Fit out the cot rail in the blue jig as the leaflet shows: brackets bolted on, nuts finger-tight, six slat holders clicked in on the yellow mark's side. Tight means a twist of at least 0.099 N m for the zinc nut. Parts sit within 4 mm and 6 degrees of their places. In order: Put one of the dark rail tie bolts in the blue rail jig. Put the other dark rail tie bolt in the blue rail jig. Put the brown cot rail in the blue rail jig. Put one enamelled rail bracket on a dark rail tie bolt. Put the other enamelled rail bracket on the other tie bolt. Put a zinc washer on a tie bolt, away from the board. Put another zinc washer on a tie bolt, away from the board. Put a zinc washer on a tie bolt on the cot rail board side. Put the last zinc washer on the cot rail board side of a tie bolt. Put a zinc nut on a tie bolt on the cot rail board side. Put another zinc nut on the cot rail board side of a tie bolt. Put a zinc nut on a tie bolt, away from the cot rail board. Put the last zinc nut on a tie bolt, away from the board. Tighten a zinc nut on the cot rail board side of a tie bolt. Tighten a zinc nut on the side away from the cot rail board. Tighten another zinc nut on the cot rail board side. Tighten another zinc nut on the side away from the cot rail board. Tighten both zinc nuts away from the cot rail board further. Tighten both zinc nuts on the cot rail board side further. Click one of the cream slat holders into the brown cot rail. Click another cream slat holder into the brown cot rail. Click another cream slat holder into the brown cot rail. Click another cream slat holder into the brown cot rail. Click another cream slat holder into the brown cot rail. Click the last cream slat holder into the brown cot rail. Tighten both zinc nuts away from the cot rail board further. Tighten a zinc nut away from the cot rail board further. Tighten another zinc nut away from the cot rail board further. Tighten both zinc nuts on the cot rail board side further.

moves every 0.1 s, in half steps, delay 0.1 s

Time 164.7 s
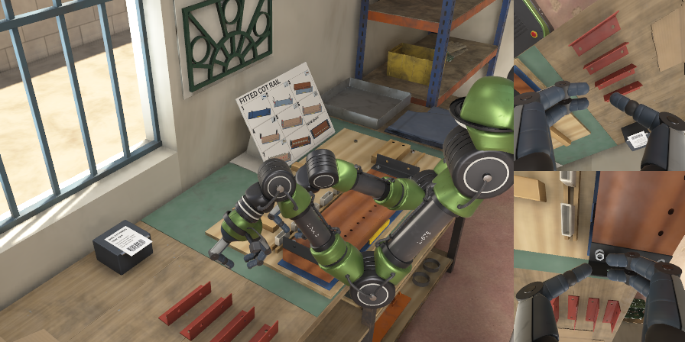C533 R519731531500600500591500460018t500481629i512517630m488517631e613709543 L486710477492600499405493469026t500522629i512479630m488479630e562722477

hold
R504498502
R512500519500502500500t500503499i500498499m500498499
R522502541500506500500t500501500i500500501m500499500
R528504557500510500500t500503498i500498499m500497499
R529502564500512500500t500500501i500500501m500500501
R534504574500514500500
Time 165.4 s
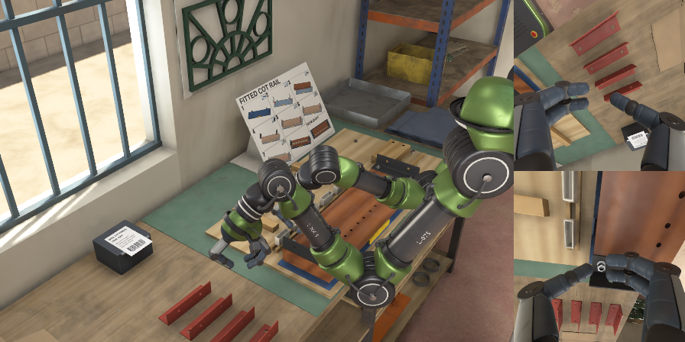C533 R522732538500600500590500456015t500484628i512516630m488515630e615711546 L486710477492600499405493469026t500522629i512479630m488479630e562722477

R539506585500516500500t500499501
R548510608500520500500
R556510627500522500500
R563510640502524500500
R566510644502526500500
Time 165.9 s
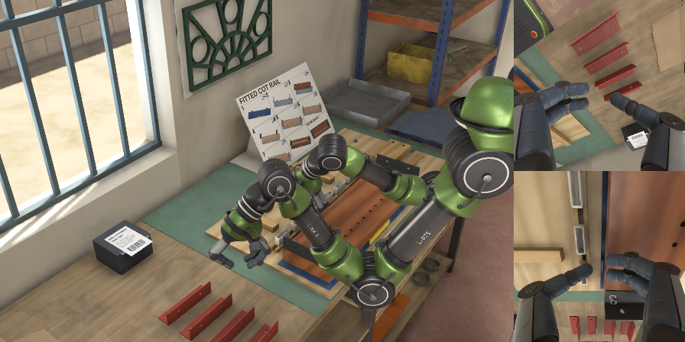C533 R531733559500600500583500445016t500483629i512516631m488516631e622717554 L486710477492600499405493469026t500522629i512479630m488479630e562722477

R566510644502526498500
R564512644500526498500
R564512646500526498500
R566512646500526500500
R566510646502526500500
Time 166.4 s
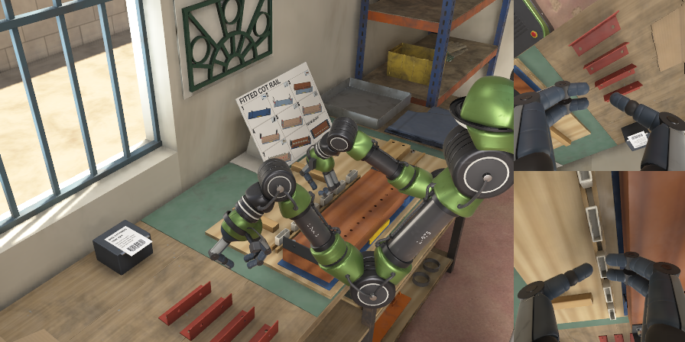C533 R544736590500600500571500430016t500483629i512516631m488516631e630722564 L486710477492600499405493469026t500522629i512479630m488479630e562722477

R566512644502526500500
R564510644502526500500
R564512644502526500500
R564512646502526500500
R566512646500526500500
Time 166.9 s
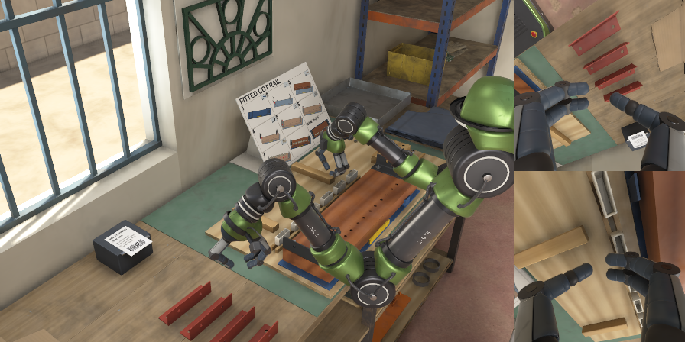C533 R557739621500600500557500418016t500483629i512516631m488516631e636723574 L486710477492600499405493469026t500522629i512479630m488479630e562722477

R566510646500526500500
R566510644502526500500
R564510644502526500500
R564510644502526500500
R564510644502526500500
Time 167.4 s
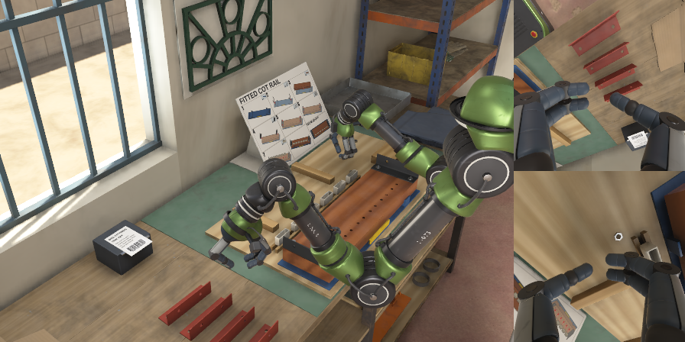C533 R570741652500600499540500408016t500483629i512516631m488516631e638721585 L486710478492600499405493469026t500522629i512479630m488479630e562722477

R564510644502526500500
R563510640502526500500
R560510632502524500500
R548508606502520500500
R537506579502514500500
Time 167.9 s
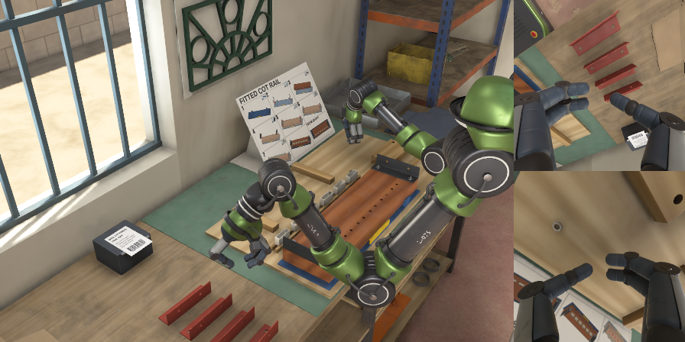C533 R582744682500600499522500402016t500483629i512516631m488516631e639715600 L486710478492600499405493469026t500522629i512479630m488479630e562722477

R527504559502512500500
R524502551502510500500
R522502551502510500500
R523502549502508500500
R516502534500506500500
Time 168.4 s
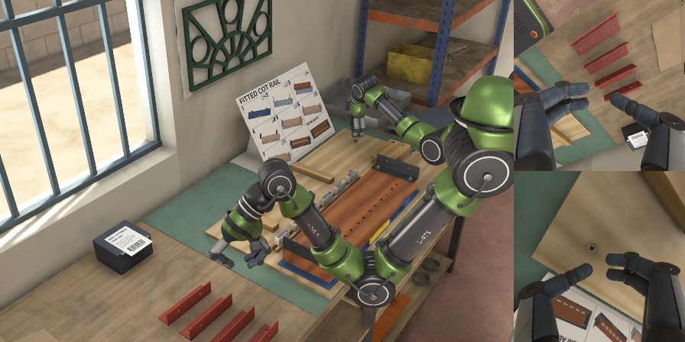C533 R588745695500600500514500401016t500483629i512516631m488516631e639710608 L486710478492600499405493469026t500522629i512479630m488479630e562722477

hold
hold
R502498498
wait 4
R500498498
hold
hold
R500502496500510500500
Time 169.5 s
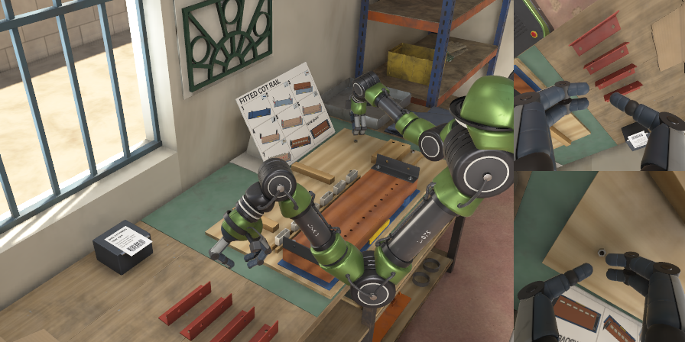C533 R589745699500600500512500401016t500483629i512516631m488516631e639708611 L486710478492600499405493469026t500522629i512479630m488479630e562722477

R502506496500520500500
R502510496500534500500
R504512498502544500500
R504514498502552500500
R504516496500554500500
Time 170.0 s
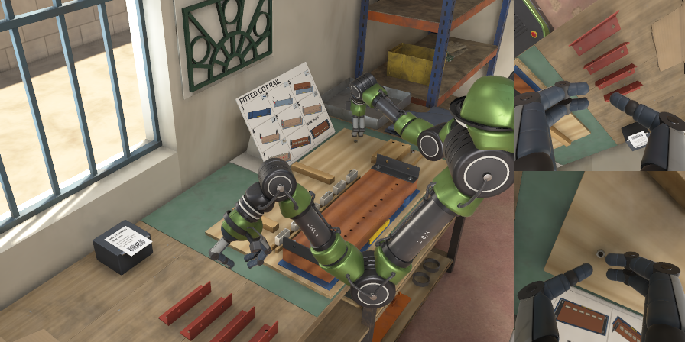C533 R589747698500600500495500400016t500483629i512516631m488516631e637708611 L486710478492600499405493469026t500522629i512479630m488479630e562722477

R502514496500552500500
R502514496500548498500
R502518496500538498500
R504522498500528500500
R502524498500516500500
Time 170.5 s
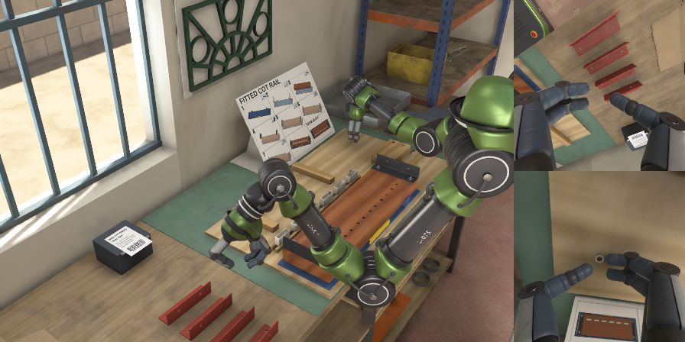C533 R590751698500600500460500408016t500483629i512516631m488516631e634704612 L486710478492600499405493469026t500522629i512479630m488479630e562722477

R502522498
R502514498
hold
hold
hold
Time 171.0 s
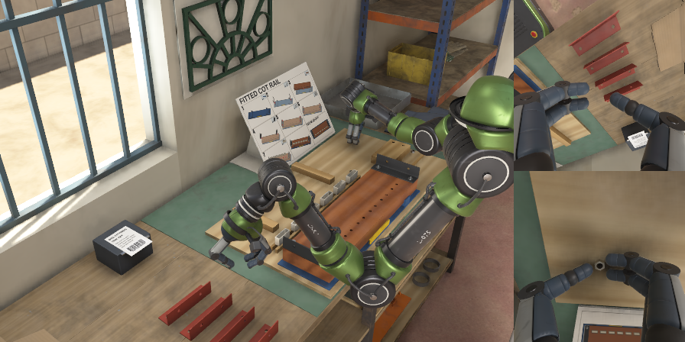C533 R590755698500600500453500412016t500483629i512516631m488516631e633704613 L486710478492600499405493469026t500522629i512479630m488479630e562722477

Rt500504500i500495499m500495499
Rt500505500
Rt500505500i500495500m500495500
Rt500505500i500495500m500495500
Rt500505500i500495500m500495500
Rt500505500i500495500m500495500
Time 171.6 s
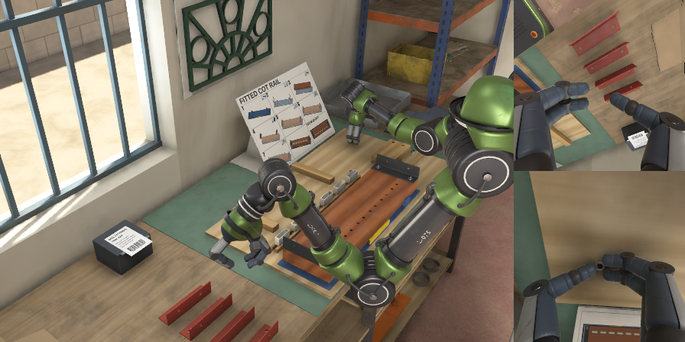C533 R590755698500600500453500411006t500488629i512511631m488511631e633704613 L486710478492600499405493469026t500522629i512479630m488479630e562722477

Rt500505500i500495500m500495500
Rt500501499i500499499m500499499
Rt500502498i500498498m500498498
Rt500502497i500498497m500498497
Rt500505498i500495498m500495498
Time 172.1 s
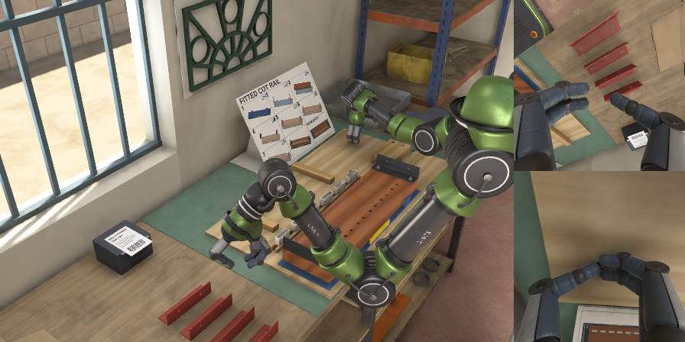C533 R590755698500600500453500411000t500492629i512508631m488508631e633704613 L486710478492600499405493469026t500522629i512479630m488479630e562722477

Rt500506498
Ri500494498m500494498
Rt500507497i500494497m500494497
hold
Rt500507495i500493496m500493496
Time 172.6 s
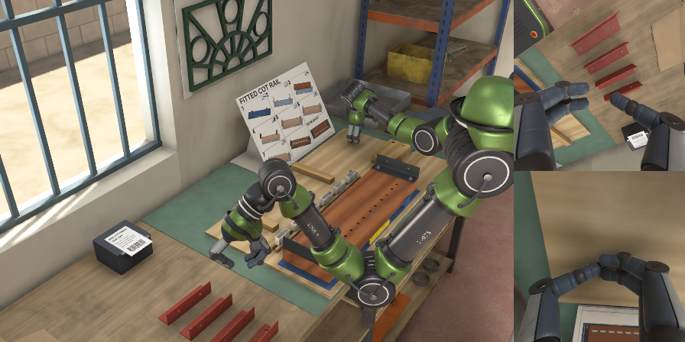C533 R590755698500600500453500411000t500492629i512508632m488508632e633704613 L486710478492600499405493469026t500522629i512479630m488479630e562722477

hold
R500498498
R500490498
R500480498
R502468500
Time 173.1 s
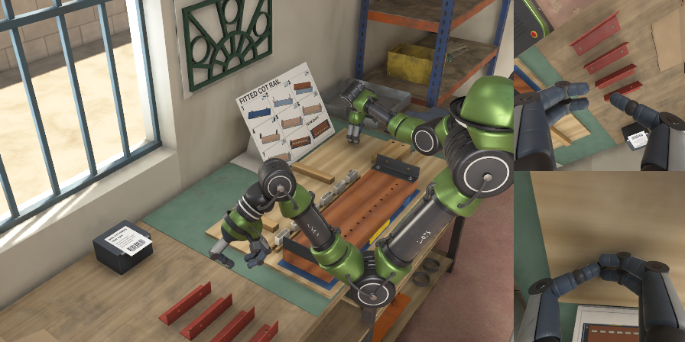C533 R590754698500600500453500411000t500492629i512508631m488508632e633704613 L486710478492600499405493469026t500522629i512479630m488479630e562722477

R502458498
R503438492
R502414484
R503388470500496500500
R504380450500488500500
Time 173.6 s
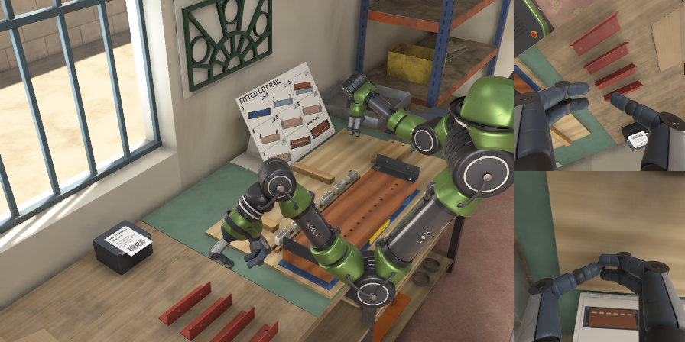C533 R590744697500600500453500411000t500492629i512508631m488508632e633704613 L486710478492600499405493469026t500522629i512479630m488479630e562722477

R507400416498472502500
R511432386498454502500
R514466363496438504500
R513486351498430504500
R513496347498424504500
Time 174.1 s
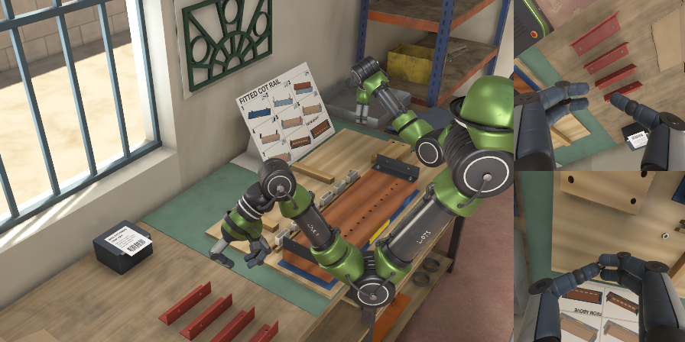C533 R591726679498600500475500403000t500492629i512508631m488508632e636712604 L486710478492600499405493469026t500522629i512479630m488479630e562722477

R514500345498424504500
R514502345497424506500
R513504349497426506500
R512512358500430504500
R512522377502438500500
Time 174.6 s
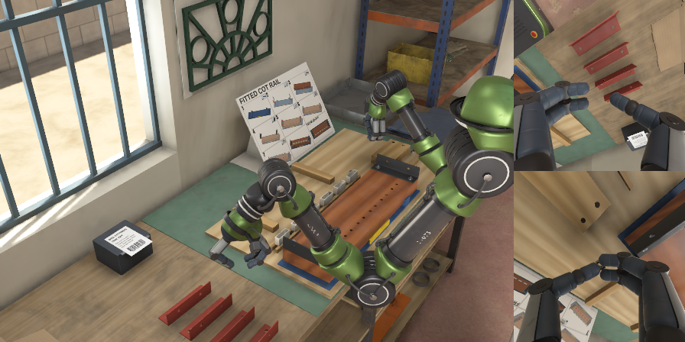C533 R594725647496600498528500404000t500492629i512508631m488508632e648725584 L486710478492600499405493469026t500522629i512479630m488479630e562722477

R509540404503452494500
R506548432505466491500
R504538462
R502520482
hold
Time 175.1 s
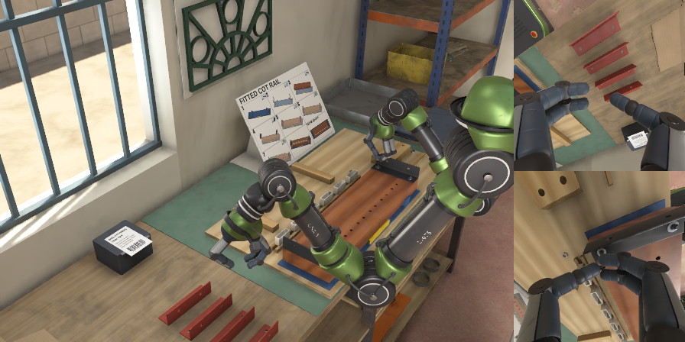C533 R595732627500600500558500419000t500492629i512508631m488508632e658730571 L486710477492600499405493469026t500522629i512479630m488479630e562722477

R502500498498498500500
hold
hold
R504510504
R507520507
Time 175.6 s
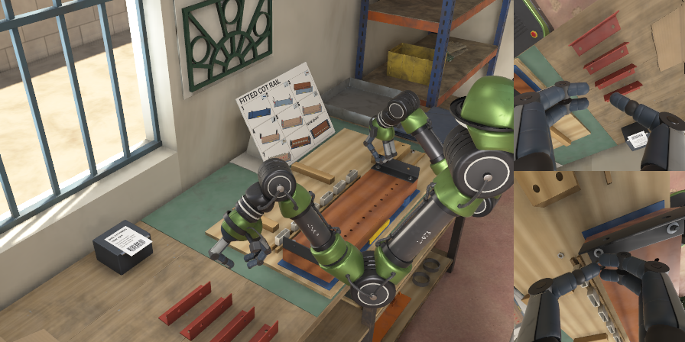C533 R595733627500600500560500420000t500492629i512508631m488508632e659730570 L486710478492600499405493469026t500522629i512479630m488479630e562722477

R507526507
R506522503
R504518502
R502516500502500500500
hold
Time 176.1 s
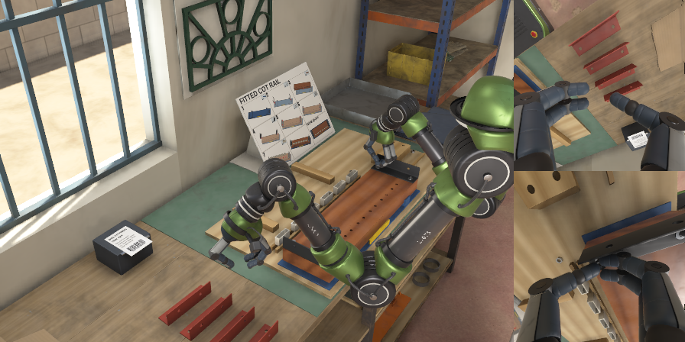C533 R596737628500600500560500420000t500492629i512508631m488508632e661731569 L486710478492600499405493469026t500522629i512479630m488479630e562722477

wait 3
Rt500504498i500496498m500496498
Rt500500501i500499500m500499500
Rt500498500i500502500m500502500
Rt500497500i500503500m500503500
Rt500495500i500505500m500505500
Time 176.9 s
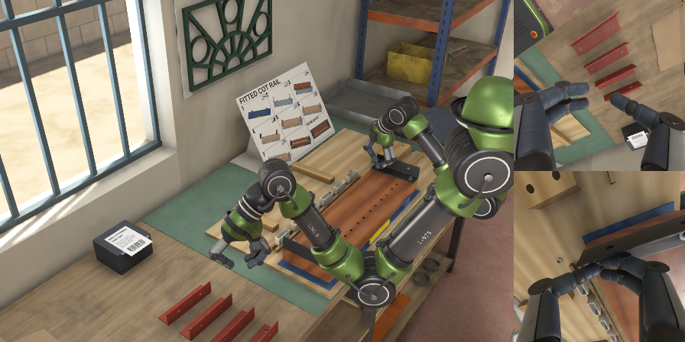C533 R596738628500600501560501420000t500492628i512509631m488508631e662731568 L486710477492600499405493469026t500522629i512479630m488479630e562722477

Rt500490501i500508500m500509500
Rt500489501
Rt500493501
Rt500498500i500502499m500502499
Rt500501500
